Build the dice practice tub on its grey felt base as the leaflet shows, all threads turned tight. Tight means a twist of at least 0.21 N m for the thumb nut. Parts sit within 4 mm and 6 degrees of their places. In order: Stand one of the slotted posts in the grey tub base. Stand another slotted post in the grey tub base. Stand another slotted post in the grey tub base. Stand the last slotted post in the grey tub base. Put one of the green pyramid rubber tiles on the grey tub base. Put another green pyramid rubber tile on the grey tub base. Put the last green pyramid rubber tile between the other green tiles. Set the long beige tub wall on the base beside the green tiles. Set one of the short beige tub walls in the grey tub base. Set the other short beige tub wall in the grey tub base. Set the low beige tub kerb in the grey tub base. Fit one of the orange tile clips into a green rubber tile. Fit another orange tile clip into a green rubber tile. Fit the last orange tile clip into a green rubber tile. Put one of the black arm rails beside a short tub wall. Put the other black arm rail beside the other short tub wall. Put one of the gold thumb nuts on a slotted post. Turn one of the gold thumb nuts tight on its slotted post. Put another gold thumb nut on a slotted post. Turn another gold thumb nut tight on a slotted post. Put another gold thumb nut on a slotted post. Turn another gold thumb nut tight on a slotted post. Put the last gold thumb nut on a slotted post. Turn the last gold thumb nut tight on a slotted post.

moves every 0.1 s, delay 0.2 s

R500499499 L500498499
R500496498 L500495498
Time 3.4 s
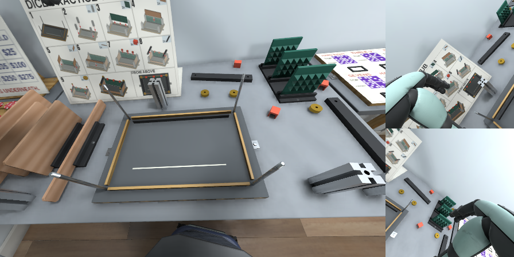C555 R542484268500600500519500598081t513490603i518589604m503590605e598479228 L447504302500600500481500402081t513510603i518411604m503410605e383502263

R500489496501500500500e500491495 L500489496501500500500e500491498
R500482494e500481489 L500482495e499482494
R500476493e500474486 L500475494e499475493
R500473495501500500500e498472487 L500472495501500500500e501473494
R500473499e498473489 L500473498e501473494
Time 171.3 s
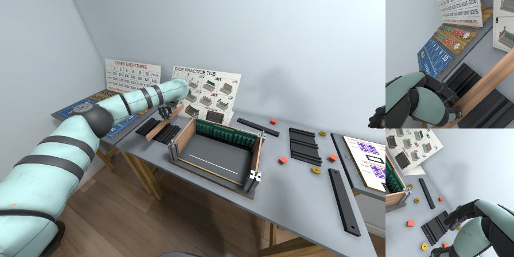C542 R596545297500600500520500598041t513513605i520566606m506566605e626521210 L464590380500600500589500454002t513469604i521455605m506454605e431544316

L505473490500506500500
L509481485500510500500
L513489482500513500500
L516494479499515500500
L516496476499517500500
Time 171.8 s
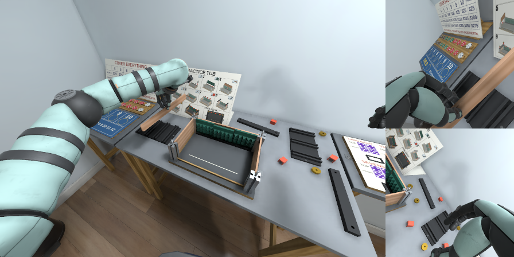C542 R596545297500600500520500598041t513513605i520566606m506566605e626521210 L468576375500600501583500444002t513469604i521455605m506454605e428537314

L517497475500518500500
L518497475500518500500e493507499
L518497475499518500500
L518497475499518500500
L518497475499518499500
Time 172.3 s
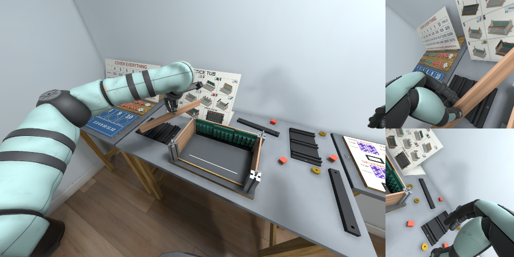C542 R596545297500600500520500598041t513513605i520566606m506566605e626521210 L478575362500600501559501419002t513469604i521455605m506454605e423538313

L518497475499518499500
L518496475499519500500
L518496475500518500500
L518497475500518500500e503510502
L518497475499518500500e504512502
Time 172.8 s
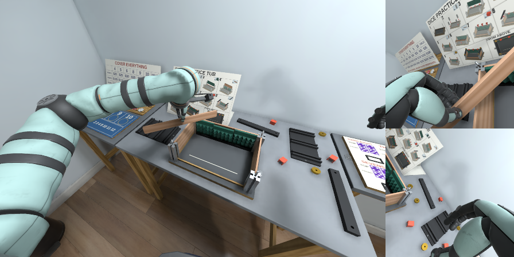C542 R596545297500600500520500598041t513513605i520566606m506566605e626521211 L488574349499600500527500404002t513469604i521455605m506454605e421540313

L518496475499518500500
L518496475500518500500
L518497474500518499500
L518497475499518499500
L518497476499518500500
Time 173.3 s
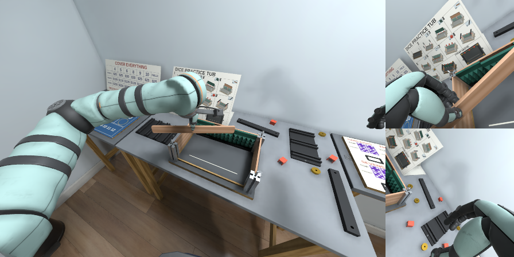C542 R597545297500600500520500598041t513513605i520566606m506566605e626521211 L498573337499600500496500400002t513469604i521455605m506454605e423543314

L516497478500517500500
L514498479500515500500e510513502
L511506483500512500500t502490497
L509516486499510500500
L505523491499506500500
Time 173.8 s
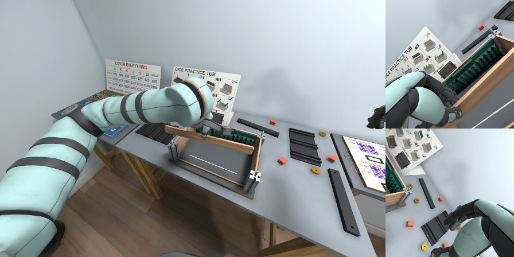C542 R596545297500600500520500598041t513513605i520566606m506566605e626521211 L508572323499600500462500408002t513469604i521455605m506454605e429550315

L501526496500503499500
L500522498
L499515499
L499507499
hold
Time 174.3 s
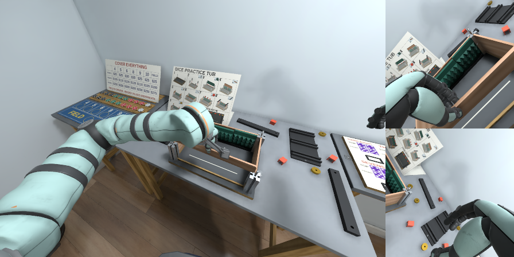C542 R596545297500600500520500598041t513513605i520566606m506566605e626521211 L511584320500600500454500411002t513469605i521455605m506454605e429560314

L499499499
hold
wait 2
L498500499501499499500
L498501498502498499500
L499501498503498499500
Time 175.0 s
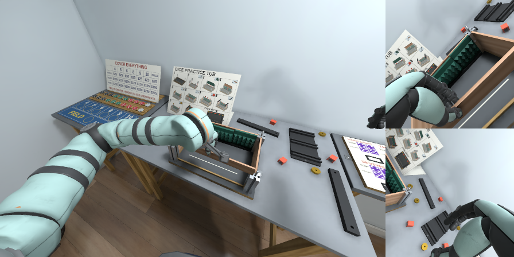C542 R596545297500600500520500598041t513513605i520566606m506566605e626521211 L511587320500600500455500411002t513469605i521455605m506454605e429562314

L499501499503499499500
L499500499502499499500
hold
L499499499
hold
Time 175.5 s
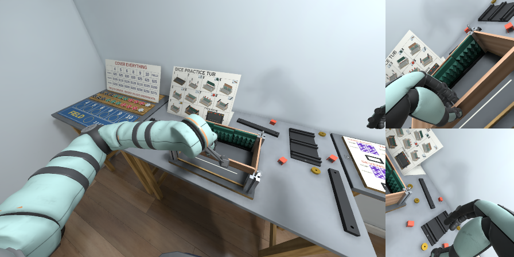C542 R596545297500600500520500598041t513513605i520566606m506566605e626521211 L511588320502600504457504410002t513469605i521455605m506454605e429563314

hold
L499501499e500508499
L499503499500500499500
L499504499
L499504499
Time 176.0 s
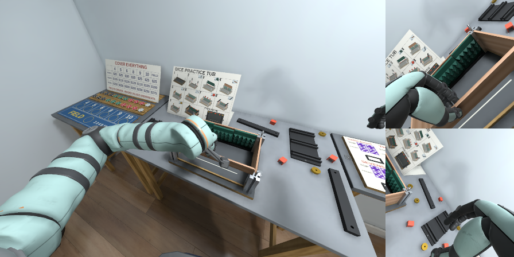C542 R596545297500600500520500598041t513513605i520566606m506566605e626520211 L511589320502600504457504410002t513469605i521455605m506454605e429564314

hold
L499500499
hold
hold
L498504499
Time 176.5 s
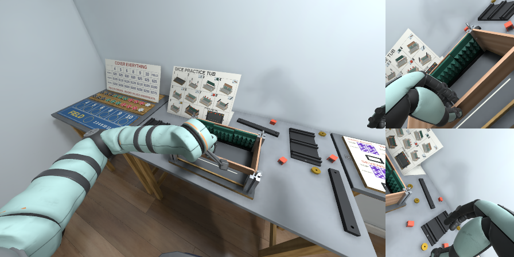C542 R596545297500600500520500598041t513513605i520566606m506566605e626521211 L511591320502600504457505410002t513469605i521455605m506454605e429566313

L498510499
L499515499
L499518499
L499519499
L499520499
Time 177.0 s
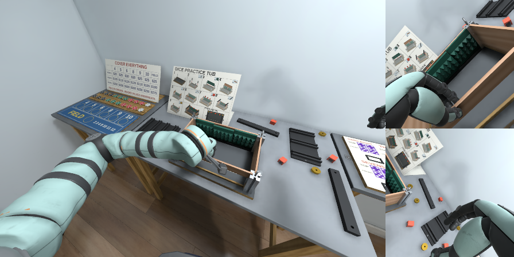C542 R596545297500600500520500598041t513513605i520566606m506566605e626521211 L511596320502600504457505410002t513469605i521455605m506454605e428570312

L499519499
L499518499
L499515500
L499511499
L499507499
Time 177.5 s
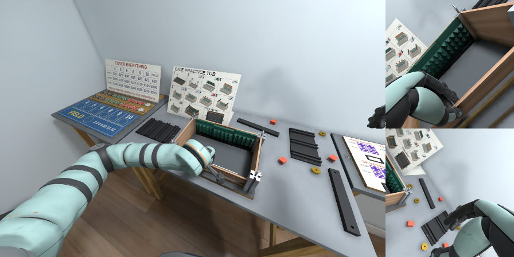C542 R596545297500600500520500598041t513513605i520566606m506566605e626521211 L511608320502600504457505410002t513469605i521455605m506454605e426579308

L499505499
L499503499
hold
hold
Lt501495499i499503499m500503499
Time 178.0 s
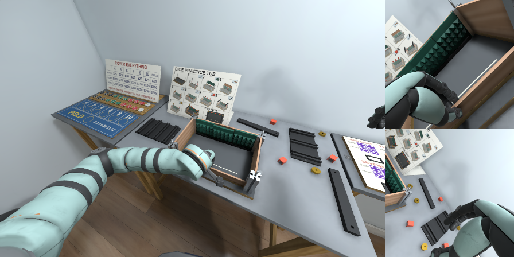C542 R596545297500600500520500598041t513513605i520566606m506566605e626521211 L511611320502600504457505410002t513469605i521455605m506454605e426581307

Lt500501500i500501500m500501500
Li500499500m500499500
Lt500502500i500498500m500498500
Lt500502500i500497500m500497500
Lt500502500i500497500m500497500
Lt500505500i500493500m500494500
Lt500503500
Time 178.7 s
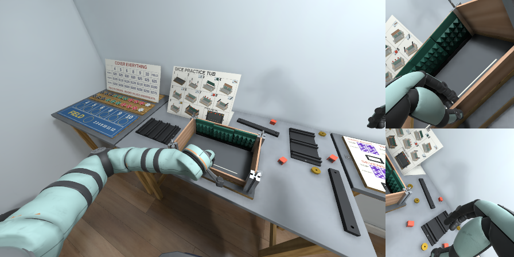C542 R596545297500600500520500598041t513513605i520566606m506566605e626521211 L511612320502600504457505410006t513471605i521453606m506452606e426581307

hold
hold
hold
Li499500500
R498501501500499500500t500503500i500498500m500499500 L498495500
R498506504500498500500t500507499i500496499m500497499 L497490500
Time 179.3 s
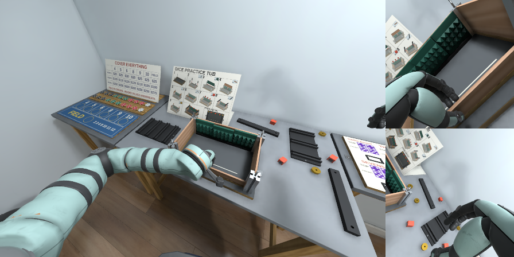C542 R596545297500600500520500598041t513513605i520566606m506566605e626521211 L511611320502600504457505410016t513475605i521446606m506446606e426581307

R498512507500496500500t500502500i500499500m500499500 L493485500t500504500i500496500m499496500
R498519511500493500500i500499500m500498500 L487481500t500510500i500491500m499490500
R498526515500491500500 L483479501500499500500t500512500i500489500m500488500
R497532518501489500500 L480479502500498500500
R497537521501487500500 L479480502499498500500
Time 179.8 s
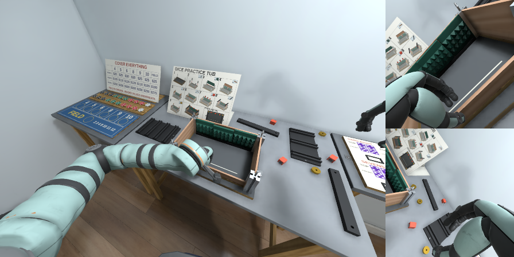C542 R596551300500600499513501599035t513516604i520564605m506564605e626521212 L508606321503600504457505410023t513478605i520443606m505443606e423578308

R498540523501486500500 L479480501499498501500
R498542524501486500500e501507524 L479480502500498501500
R498543523500486500500 L478481502500498500500
R498539522501487500500 L476480502499498500500e480487495
R497536520501488500500 L472477502499497501500
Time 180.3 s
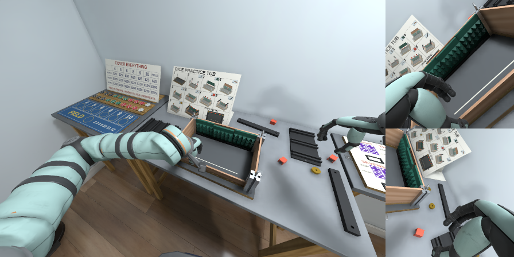C542 R596575314500600499486501599035t512515605i520563605m506563605e628526225 L496594322502600504461504408040t513487605i520435606m506434606e411567308

R497533519501489499500 L468473503499497501500
R498530517501490499500 L464469504499497500500
R499529516501490500500 L460468504500496500500
R498529515501491500500 L459467504500496501500
R498528513500492500500 L460467504499496501500e471477475
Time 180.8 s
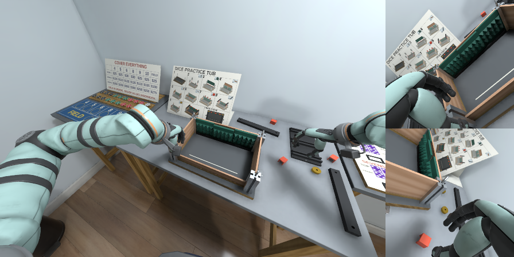C542 R595595325501600500465500593035t512515605i520563605m506563605e627534237 L478580324502600502466503406040t513487605i520435606m506434606e395553300

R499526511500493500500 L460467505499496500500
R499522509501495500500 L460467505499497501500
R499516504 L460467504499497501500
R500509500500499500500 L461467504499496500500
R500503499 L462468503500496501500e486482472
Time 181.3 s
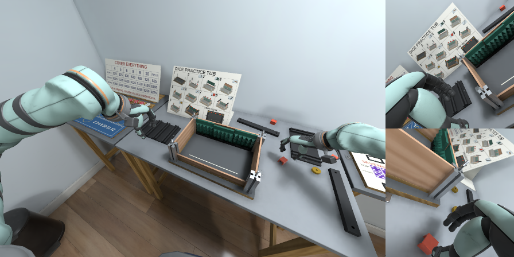C542 R595609332500600500453500588035t512515605i520563605m506563605e626542245 L458564327501600501472502404040t513487605i520435606m506434606e382542287

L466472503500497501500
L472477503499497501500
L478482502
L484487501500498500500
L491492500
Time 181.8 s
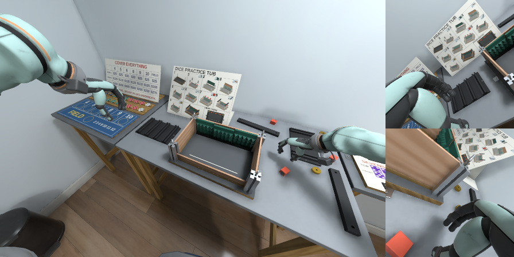C542 R595612332500600500452500588035t512515605i520563605m506563605e626544246 L438547330500600500478500402040t513487605i520435606m506434606e374530270

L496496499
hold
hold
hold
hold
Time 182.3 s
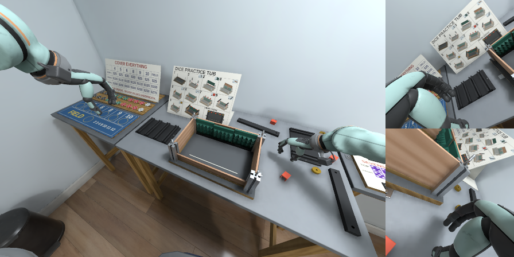C542 R595612332500600500452500588035t512515605i520563605m506563605e626543246 L435545330500600500480500402040t513487605i520435606m506434606e373528267

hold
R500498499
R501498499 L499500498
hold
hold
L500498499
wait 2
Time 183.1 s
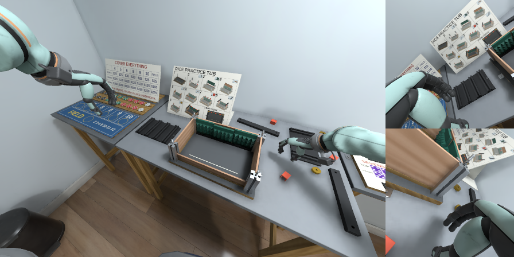C542 R595612332500600500452500588035t512515605i520563605m506563605e626543246 L435545330500600500480500402040t513487605i520435606m506434606e373528267

hold
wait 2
R498497494
R496496489501499500500
R495495486501498500500 L499499498
R494495483500498500500
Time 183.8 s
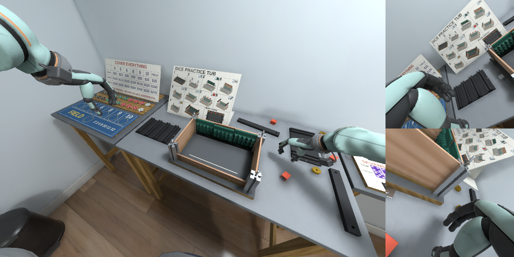C542 R594611331500600500452500588035t512515605i520563605m506563605e626543245 L435545330500600500480500402040t513487605i520435606m506434606e373528267

R493495482500497500500
R493496482500497500500e502493492
R493496482500498500500
R493497482500498500500
R494498482499498500500
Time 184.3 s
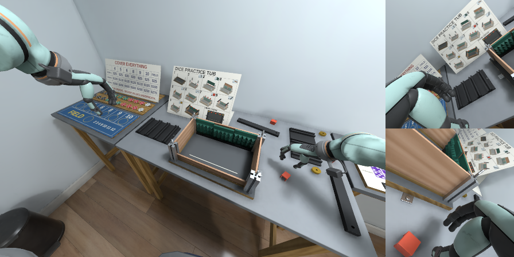C542 R591610321501600501448500585035t512515605i520563605m506563605e628539238 L435545330500600500480500402040t513487605i520435606m506434606e373528267

R494501483499498500500
R495505488500498500500
R498507493
R499504497
hold
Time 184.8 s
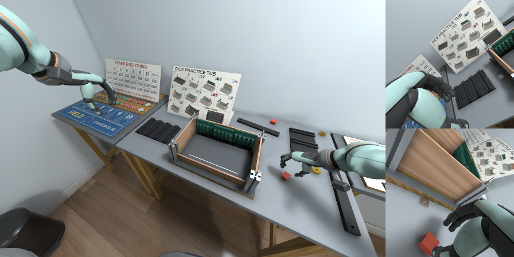C542 R588611314501600501445500584035t512515605i520563605m506563605e629538234 L435545330500600500480500402040t513487605i520435606m506434606e373528267

hold
hold
R500503499
R500508499
R500512499500501501500
R500514499t500502500i500498500m500498500
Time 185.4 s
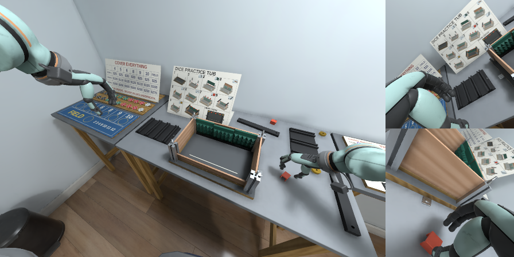C542 R588613314501600500445500583035t512515605i520563605m506563605e629539235 L435545330500600500480500402040t513487605i520435606m506434606e373528267

R500513499t500504500
R500510499t500502500i500498500
R500505499t500505500i500497500m500498500
Rt500499500i500499500m500499500
Rt500499500
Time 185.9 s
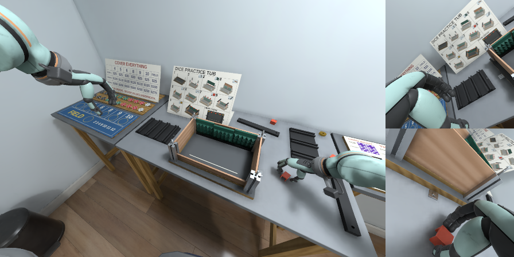C542 R588620314500600500446500584031t513518605i520562605m506562605e629542236 L435545330500600500480500402040t513487605i520435606m506434606e373528267

Rt500502500i500497500m500498500
Rt500505500i500495500m500496500
Ri500495500m500496500
Rt500505500i500494500m500495500
Rt500505500i500494500m500495500
Rt500499500i500499500
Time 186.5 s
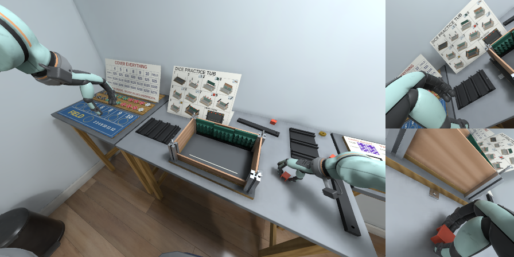C542 R588621314500600500446500584023t513522605i520556605m506558605e629543236 L435545330500600500480500402040t513487605i520435606m506434606e373528267

Rt500504499i500497499m500499500
Rt501511497i499495498m500497498
Rt502517495i499492498m499495498
Rt502518494i499492497m499493497
Ri499491497
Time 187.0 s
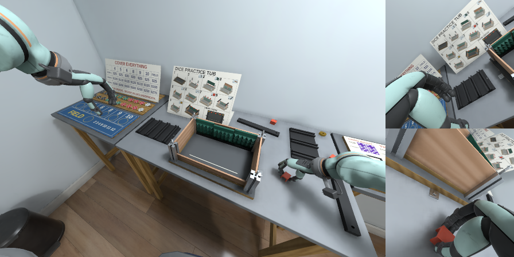C542 R588621314500600500446500584018t512523605i520554605m506555605e629543236 L435545330500600500480500402040t513487605i520435606m506434606e373528267

hold
Rt502516495
Rm500492497
hold
R500497499
R500492499
R499485499
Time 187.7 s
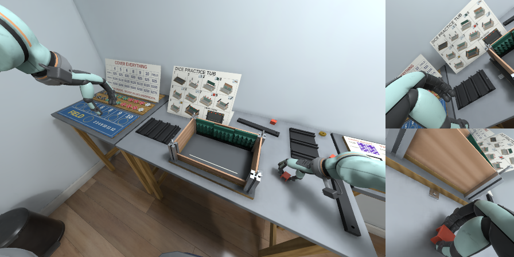C542 R588621314500600500446500584017t513524604i521554605m505555605e629543236 L435545330500600500480500402040t513487605i520435606m506434606e373528267

R499475499
R500467499
R500459499
R499454500500501500500
R493453504500504501500
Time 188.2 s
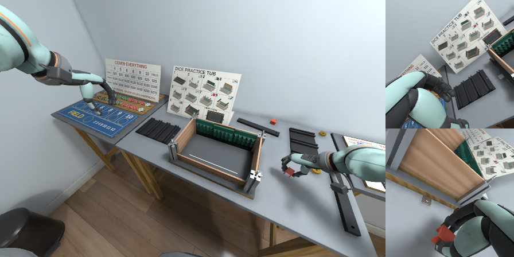C542 R588611314500600501446500584017t513524604i521554605m505555605e629538233 L435545330500600500480500402040t513487605i520435606m506434606e373528267

R487457509501507501500e496484504
R479468515504510502500
R473479519505513502500
R471489521505515502500
R470494522505516502500
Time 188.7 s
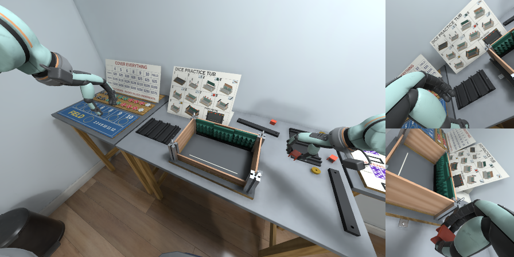C542 R583589319498600504455496589017t513524604i521554605m505555605e628530233 L435545331500600500480500402040t513487605i520435606m506434606e373528268

R468497523506516502500
R467498523507517502500
R466498523507518502500
R466498524507518501500
R467499524507517500500
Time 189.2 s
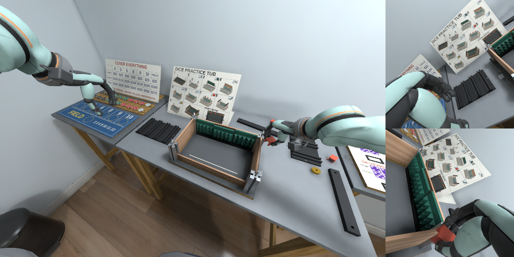C542 R564585333498599515487485598017t513524604i521554605m505555605e620533255 L435545330500600500480500402040t513487605i520435606m506434606e373528267

R468499522507517499500
R472499519506515499500
R476499516505512499500
R481499513504510499500e471501523
R484499510504509499500
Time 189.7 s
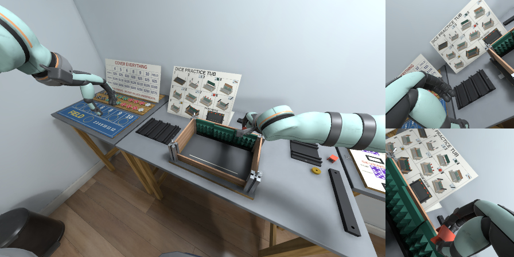C542 R547585346505596526517473595017t513524604i521554605m505555605e603536275 L435545330500600500480500402040t513487605i520435606m506434606e373528267

R485500509503508500500
R486500510503507500500
R486500510503507499500
R486501509503508499500
R485502509503508499500
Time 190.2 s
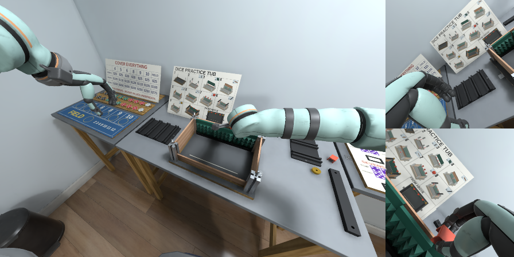C542 R538585353511594531531467589017t513524604i521554605m505555605e590537284 L435545330500600500480500402040t513487605i520435606m506434606e373528267

R486504509503507499500
R490507506502505499500
R495509503501503499500
R499506501
R501501499501500500500
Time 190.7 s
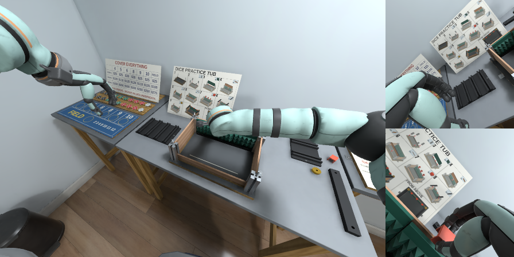C542 R531588359517593533541463583017t513524604i521554605m505555605e578541289 L435545330500600500480500402040t513487605i520435606m506434606e374528267

hold
hold
hold
hold
hold
hold
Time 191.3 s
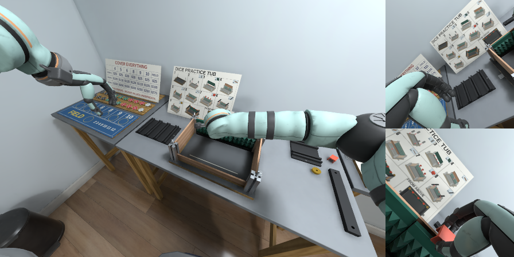C542 R531590359517593534542462583017t513524604i521554605m505555605e578541289 L435545330500600500480500402040t513487605i520435606m506434606e374528267

hold
R502499499501501501500
R502500499501502501500
R502502500501503501500
R502503500502503501500
R502503500
R502503501
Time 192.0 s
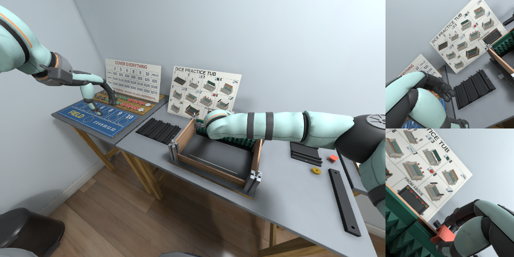C542 R532591359517592535545461581017t513524604i521554605m505555605e578542289 L435545330500600500480500402040t513487605i520435606m506434606e374528267

R503501503
R504499504
R504498504499500501500t503516495i498490497
R503498503498500501500
R502498502496500502500
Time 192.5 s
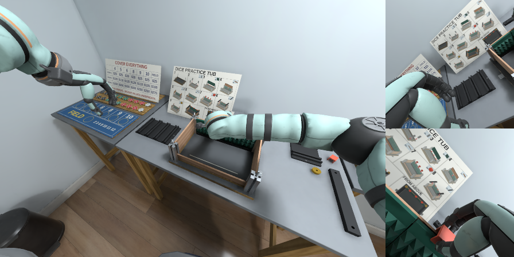C542 R533592362517592535546461580017t513524604i521554605m505555605e578544289 L435545330500600500480500402040t513487605i520435606m506434606e374528267

R502499501494500504500e499496500
R502499501491500505500
R502498502490500505500
R502499502489500506500
R502499501489500506500
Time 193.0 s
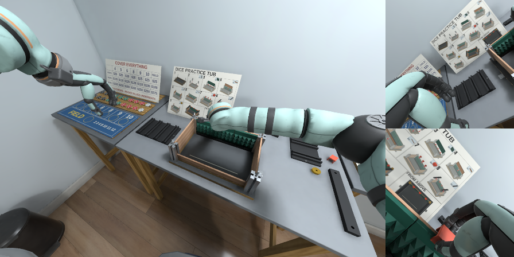C542 R534593363511597523548474584017t513524604i520554605m505554605e578542289 L435546330500600500480500402040t513487605i520435606m506434606e374528267

R502499501491500505500
R502499501493500504500
R502499500494500503500
R501499499496500502500
R501501499498500501500
